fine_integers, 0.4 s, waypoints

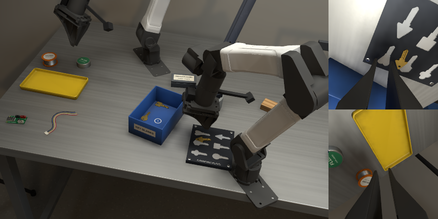R 337 -299 141, 48 -1 -88, 70 61 37, 16. L 81 124 49, 14 -15 -98, 45 89 -7, 19. Camera 589 763 796, -37 -66 -66, -89 45 5
33749,-29893,14088,11818,23985,2844,1598,8098,12359,4866,6786,28822,-1731,1907

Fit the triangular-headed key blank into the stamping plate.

33744,-29889,14082,11819,23986,2838,1564,10489,13915,4073,12115,27219,-930,2831
